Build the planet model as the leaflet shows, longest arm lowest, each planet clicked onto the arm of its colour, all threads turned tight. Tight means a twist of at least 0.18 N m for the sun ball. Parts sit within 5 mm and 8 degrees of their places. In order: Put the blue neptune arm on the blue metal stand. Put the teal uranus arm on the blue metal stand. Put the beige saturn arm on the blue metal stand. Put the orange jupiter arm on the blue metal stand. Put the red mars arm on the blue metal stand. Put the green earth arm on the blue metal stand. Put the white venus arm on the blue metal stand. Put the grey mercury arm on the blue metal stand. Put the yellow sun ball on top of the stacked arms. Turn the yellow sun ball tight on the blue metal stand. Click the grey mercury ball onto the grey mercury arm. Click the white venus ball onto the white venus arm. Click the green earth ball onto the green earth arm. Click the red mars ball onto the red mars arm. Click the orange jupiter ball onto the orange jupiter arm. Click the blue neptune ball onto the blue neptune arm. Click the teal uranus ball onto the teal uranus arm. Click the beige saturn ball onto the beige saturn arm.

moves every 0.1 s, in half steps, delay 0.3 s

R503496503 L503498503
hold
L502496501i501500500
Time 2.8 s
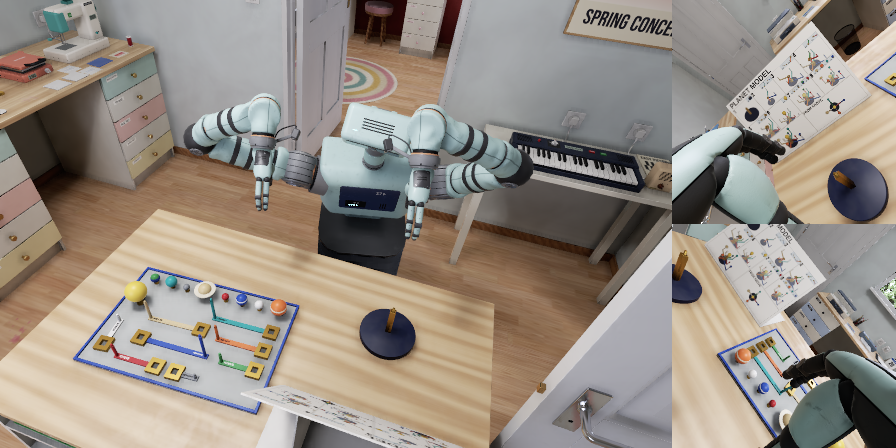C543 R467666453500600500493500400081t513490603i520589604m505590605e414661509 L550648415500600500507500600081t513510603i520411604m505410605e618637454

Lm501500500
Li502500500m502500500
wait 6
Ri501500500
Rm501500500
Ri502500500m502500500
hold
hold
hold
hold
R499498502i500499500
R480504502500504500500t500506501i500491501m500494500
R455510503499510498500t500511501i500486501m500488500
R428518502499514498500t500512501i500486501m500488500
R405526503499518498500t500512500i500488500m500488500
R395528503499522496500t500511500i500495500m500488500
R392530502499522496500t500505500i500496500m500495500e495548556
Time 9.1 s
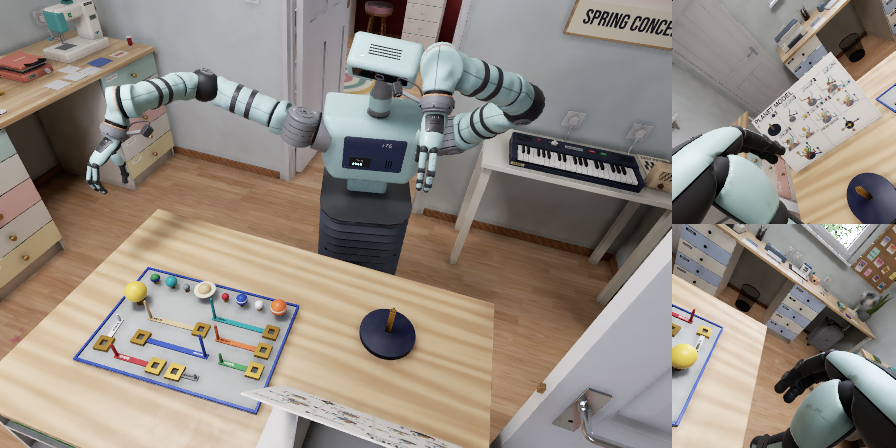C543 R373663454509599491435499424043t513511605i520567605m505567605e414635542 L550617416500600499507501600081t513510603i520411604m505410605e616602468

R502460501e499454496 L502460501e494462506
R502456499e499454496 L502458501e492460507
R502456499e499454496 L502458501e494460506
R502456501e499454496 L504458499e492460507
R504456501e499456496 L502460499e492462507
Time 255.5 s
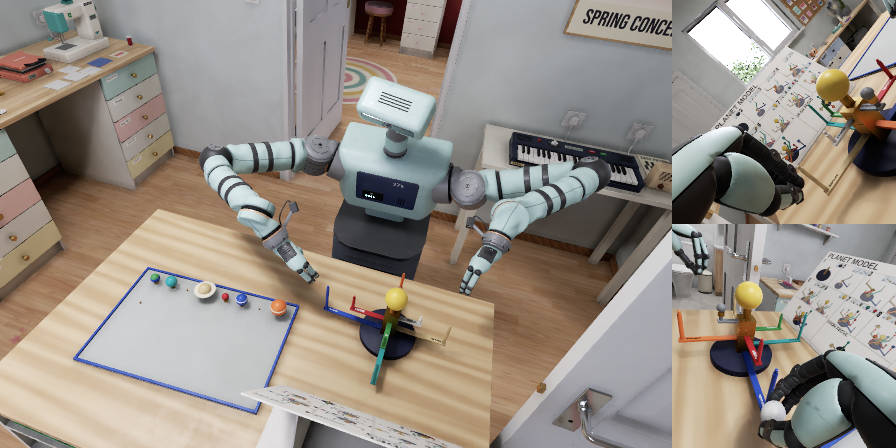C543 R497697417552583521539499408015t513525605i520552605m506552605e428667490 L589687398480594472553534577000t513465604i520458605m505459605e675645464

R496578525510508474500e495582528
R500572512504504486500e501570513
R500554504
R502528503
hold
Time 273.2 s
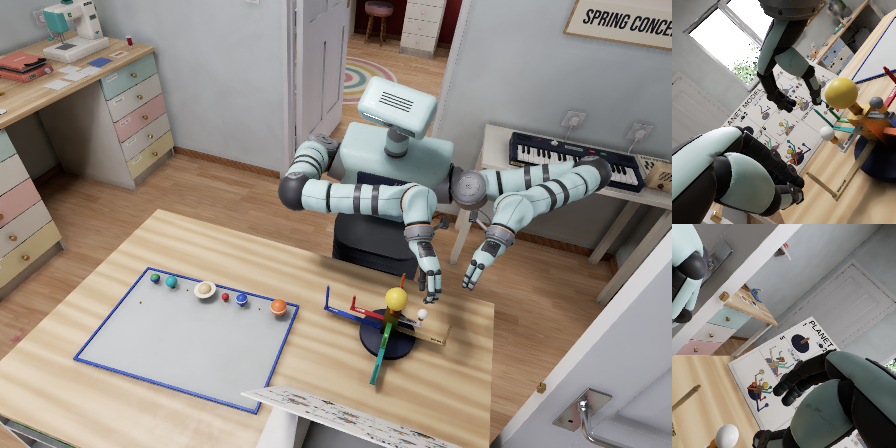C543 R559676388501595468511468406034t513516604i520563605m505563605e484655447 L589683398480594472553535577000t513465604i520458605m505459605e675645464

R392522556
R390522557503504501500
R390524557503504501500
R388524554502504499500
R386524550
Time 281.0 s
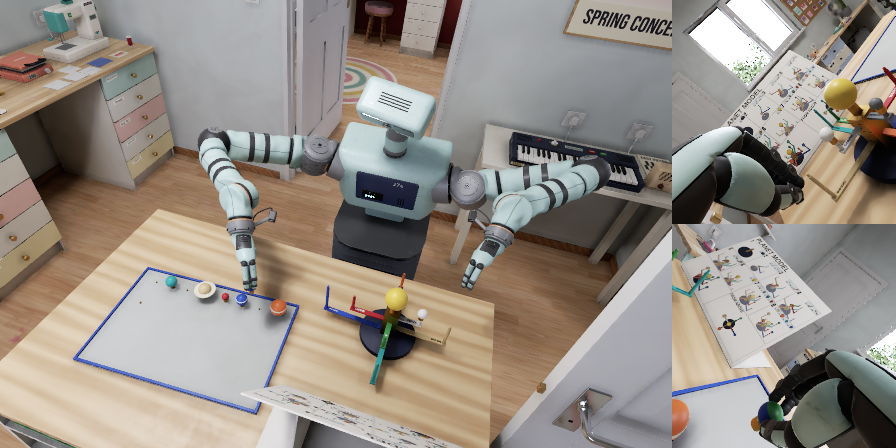C543 R466691400506594467517467407014t513525604i520552605m505552606e425662502 L588682399480594472553534577000t513465604i520458605m505459605e675645464

R615484460499490498500e555500407
R615484460499490498500e563502409
R615486460499490498500e571500414
R615486460497490499500e576496423
R613486459498490501500e583496428
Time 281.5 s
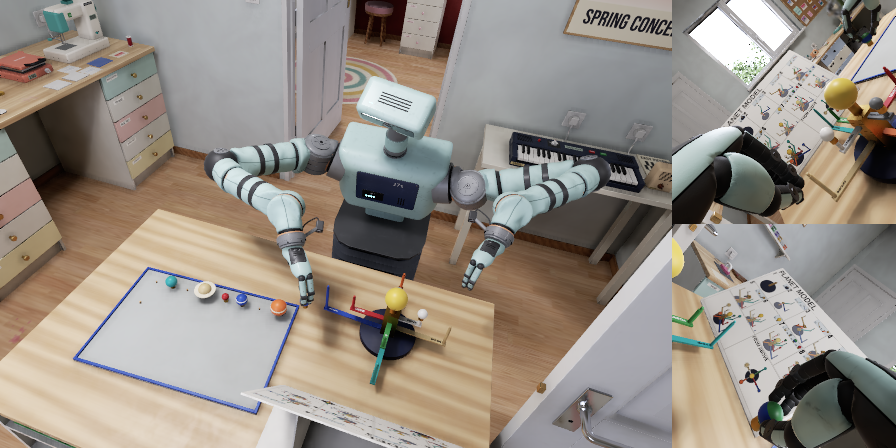C543 R498687388509594467524466409014t513525604i520552605m505552606e436663477 L589682399480594472553534577000t513465604i520458605m505459605e675645464

R607490462500492500500
R596498467499492498500
R565512477
R531524489497498499500
R506516499
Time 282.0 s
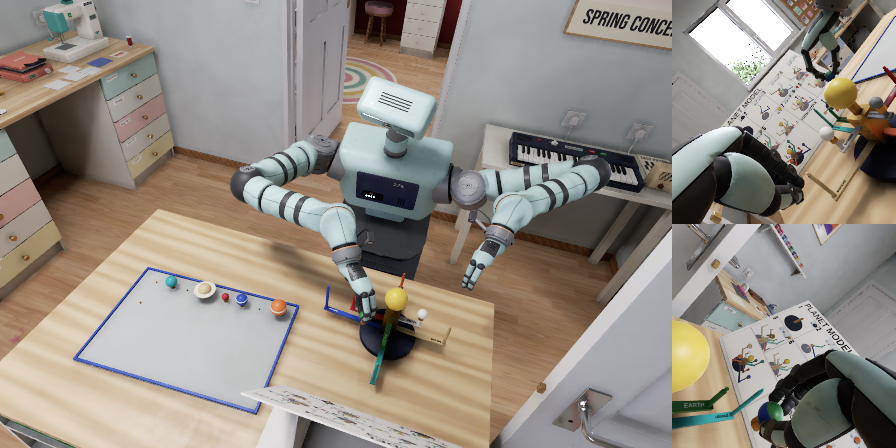C543 R529684377511594469532467411014t513525604i520552605m505552606e458661456 L589683399480594472553534577000t513465604i520458605m505459605e675645464

R499504503
hold
hold
hold
hold
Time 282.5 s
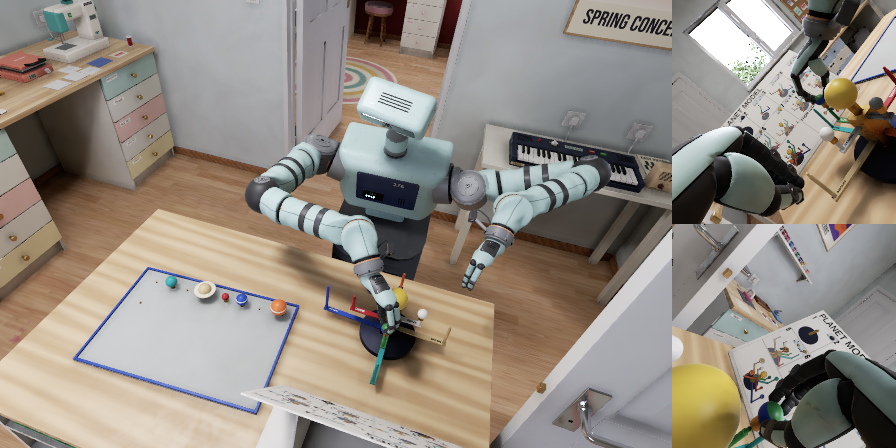C543 R539688373512594468535466413014t513525604i520552605m505552606e466664451 L589682399480594472553534577000t513465604i520458605m505459605e675645464

R495498503
R493496504
hold
hold
hold
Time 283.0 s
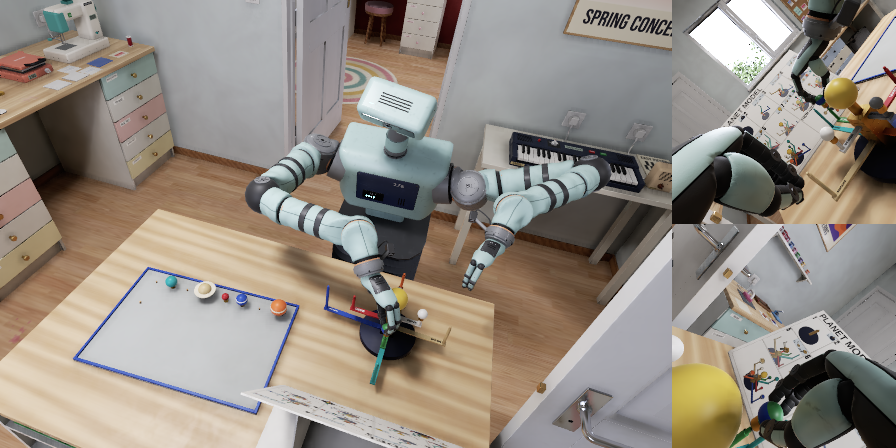C543 R539688373512594468535466413014t513525604i520552605m505552606e465664451 L589682398480594472553534577000t513465604i520458605m505459605e675645465

R502502503502500503500
R505504504503500505500
R504504503502502503500
R501502502
R498500501
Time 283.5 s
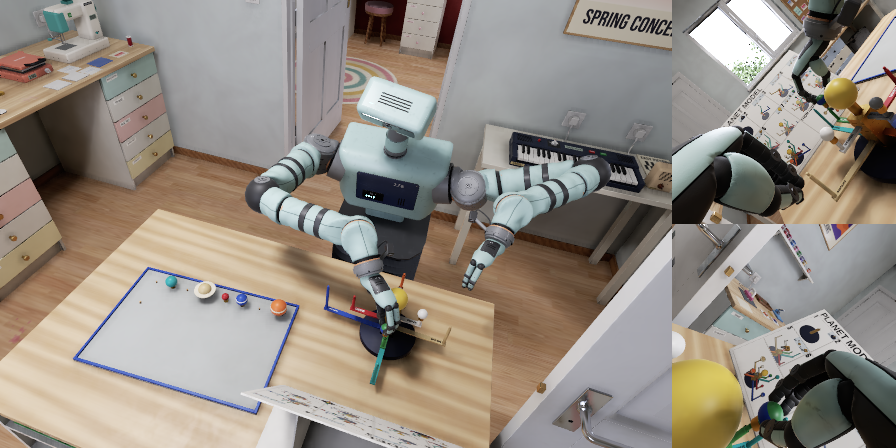C543 R539689373511595469535467412014t513525604i520552605m505552606e466664451 L589682399480594472553534577000t513465604i520458605m505459605e675645465

R498500501
R498500501
R500500500
R498500501
R497500504
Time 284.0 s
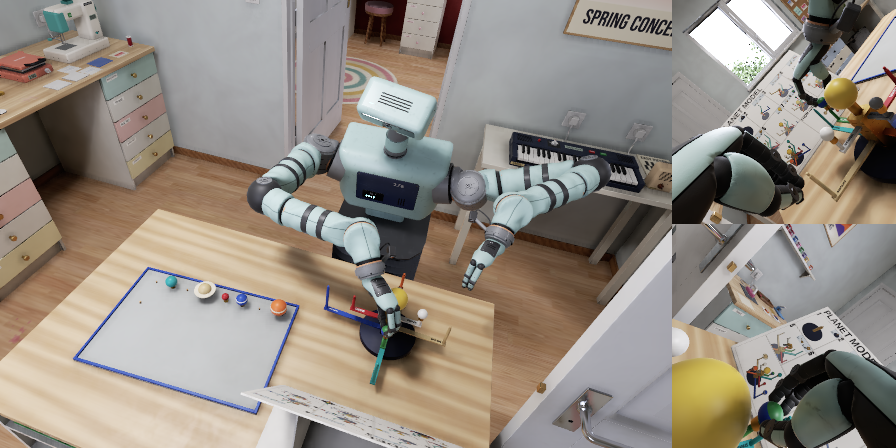C543 R539690373509595470535468412014t513525604i520552605m505552606e467664451 L589682399480594472553534577000t513465604i520458605m505459605e675645465

R500500504
Rm501493496
hold
hold
R497496504
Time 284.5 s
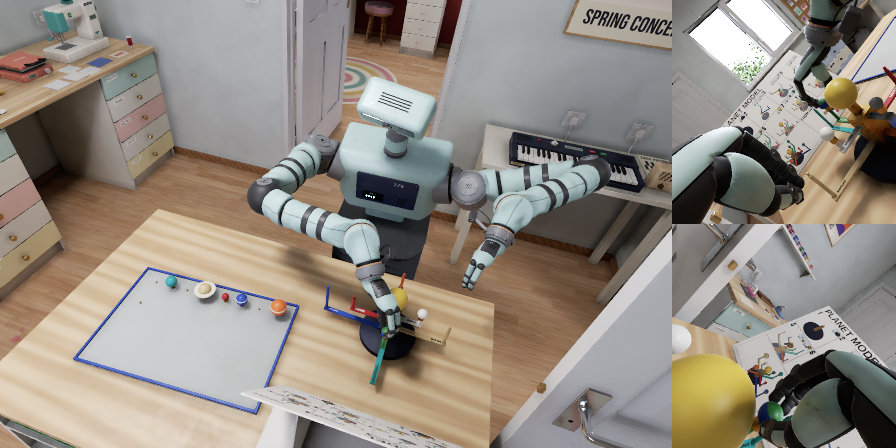C543 R539691373509595470535468412014t513525604i520552605m505552606e467664451 L589682398480594472553534577000t513465604i520458605m505459605e675645465

hold
Rt502515495i498493498m499491496
R499500503t503525490i498489496m498487494
R497504504t504529487i497486495m498485493
R497504504t504530486m499484492
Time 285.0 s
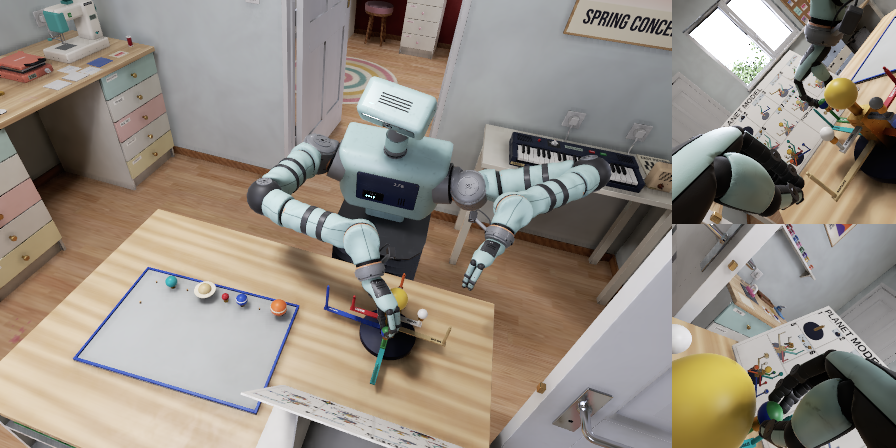C543 R539691373509595470535468412014t512525604i520552605m506552605e467664451 L589682399480594472553534577000t513465604i520458605m505459605e675645465

R498508501i498485495m500483492
R498512501t504528487i498484494m499482491
R498516501
R497520499
R496522497
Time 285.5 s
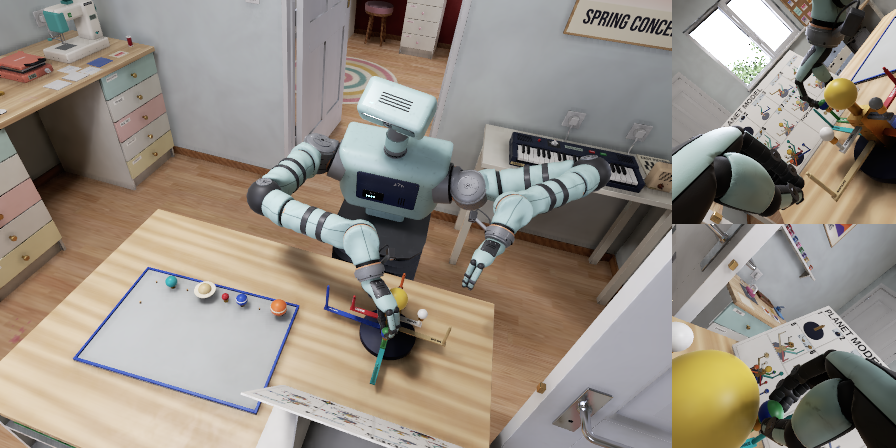C543 R539692373510595469535468412013t513527604i520553605m508553606e467665451 L589682399480594472553535577000t513465604i520458605m505459605e675645464

Ri498483494m505487494
hold
hold
hold
R504512500t501523489i496483494
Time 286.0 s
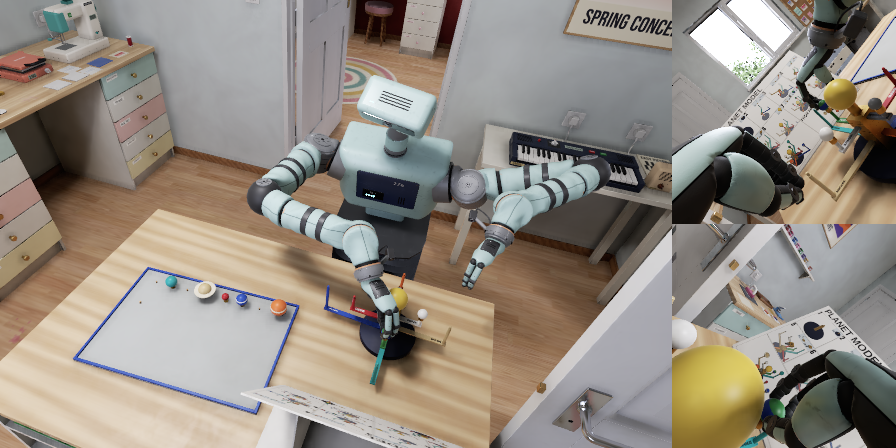C543 R539692373510594469535467412011t513529603i520555605m502550605e466666451 L589682399480594472553535577000t513465604i520458605m505459605e675645464

R505504502t500519492i496485495m500488494
R505498502t500517494i497487496m500489495
R506494503t500515495i497488497m500491496
R505492504501498502500t500514495i497490497
R505490504t500514495i497492497m501493496
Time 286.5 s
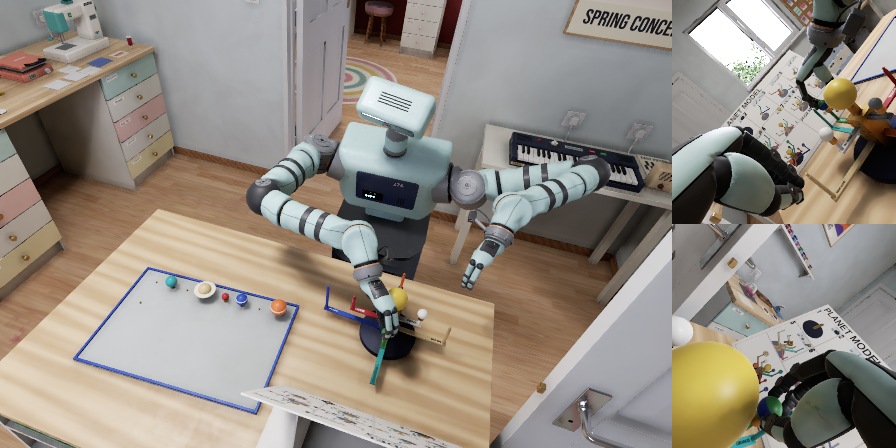C543 R538692373509595469534468412011t515529603i522555606m504551606e466666451 L588683399480594472553534577000t513465604i520458605m505459605e675645464

R505490504t500513496i498493498
R503488505m501494497
Rt501513496i499494499
R503490505t501514495i499495499
hold
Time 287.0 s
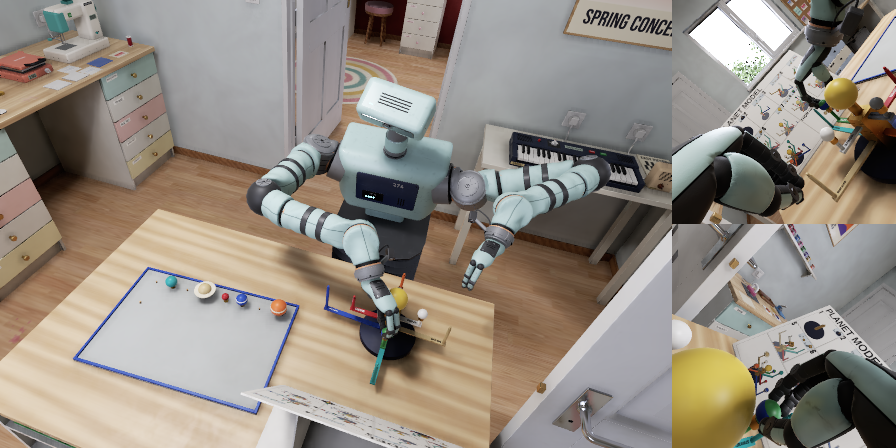C543 R539691373509595470535469412013t514526604i521553605m505551606e467665450 L588682398480594472553534577000t513465604i520458605m505459605e675645465

hold
Rt501507498i499498499m500497498
Rt500496501i501503500m500501500
Rt500494502i501504501
Rt500494501i501504501m500502500
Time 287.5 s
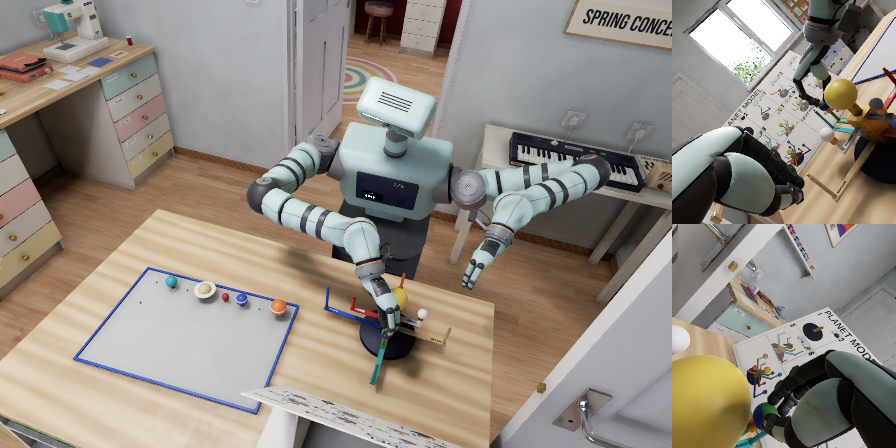C543 R539690373509595470535468412006t514531603i520550605m506551606e467664451 L589682399480594472553535577000t513465604i520458605m505459605e675645465

Rt500494501i500504501m500503501
Rt500495500i500504500m500504500
Rt500490500i500508500m500510500
Rt499492500i499508499m500510499
Ri499506500m500507500
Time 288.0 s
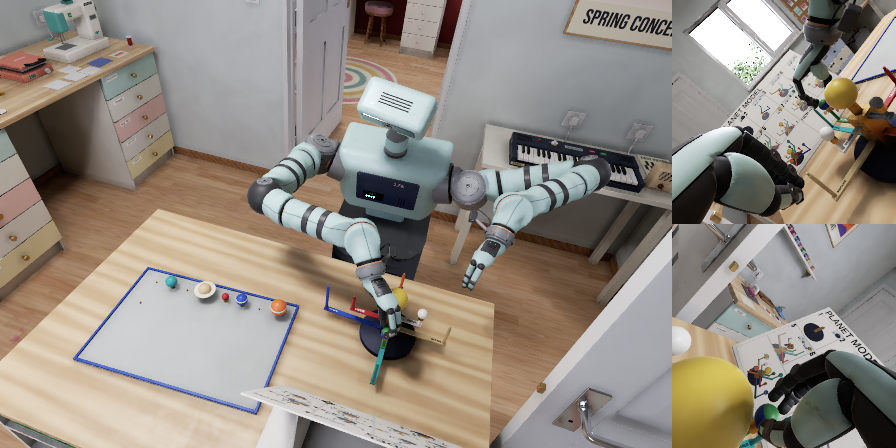C543 R539690373509595470536469412017t514524604i521555606m506553606e467664451 L589682398480594472553534577000t513465604i520458605m505459605e675645465

hold
hold
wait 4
R499492503
R499486503
R499478503
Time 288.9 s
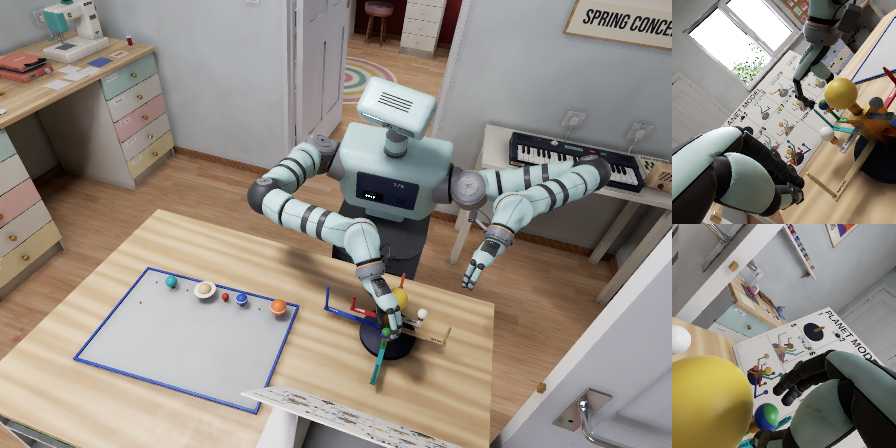C543 R539690373509595470536469412035t513516604i520564606m506563606e467664451 L589682399480594472553534577000t513465604i520458605m505459605e675645465

R497472504
R497466504
R487472510
R464492518499502498500
R433512528499504498500
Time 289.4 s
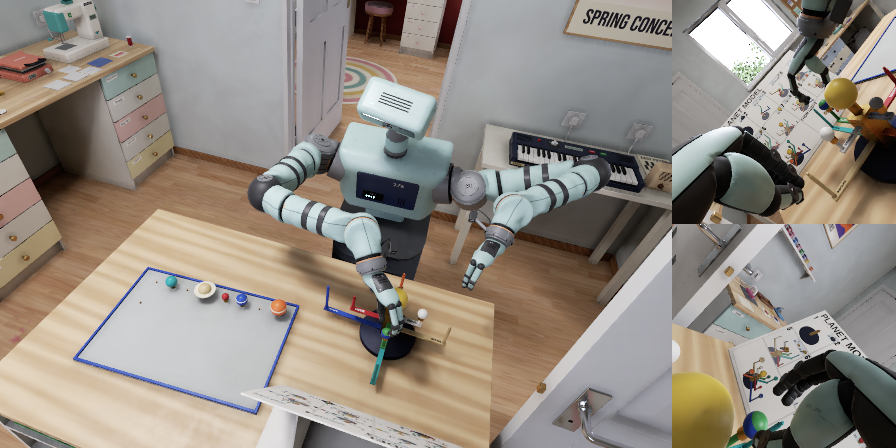C543 R539686373509595470536469412035t513516604i520564606m506563606e467662451 L589682399480594472553534577000t513465604i520458605m505459605e675645465

R408522540499504498500e421512547
R394526548500504500500
R388528550502504499500
R386530551502504499500
R386528551502504499500
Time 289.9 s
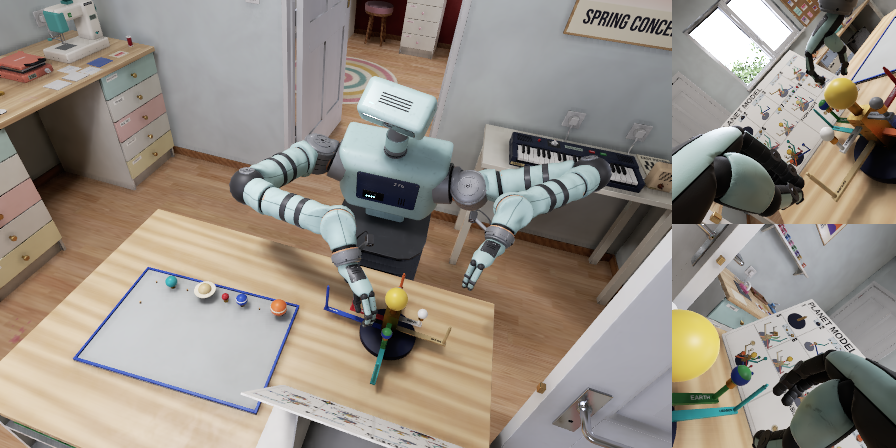C543 R523687380509594468533467411035t513516604i520564606m506563606e455662458 L589682398480594472553535577000t513465604i520458605m505459605e675645464

R386528550502504499500
R385530549502504499500
R385528549500506500500
R386528550500506500500
R386530550501504497500
